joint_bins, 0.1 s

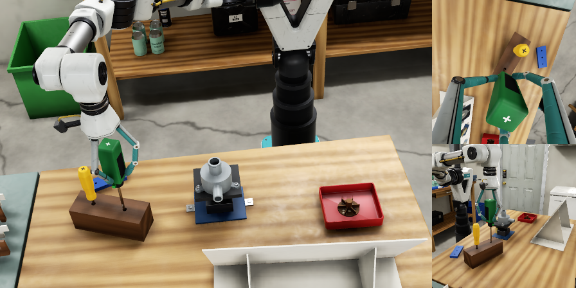R joints 124 50 -120 45 -72 98 11, 647 -502 200, 0 0 -100, -94 34 0, 38, tips 0 -21 197, 24 13 199, -24 13 199. Torso joints 285. Camera 1637 -219 1198, -73 -3 -68, 4 100 -8

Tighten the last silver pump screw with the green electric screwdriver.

131 127 130 134 128 131 135 33 128 128 128 128 128 128 128 128 128 128
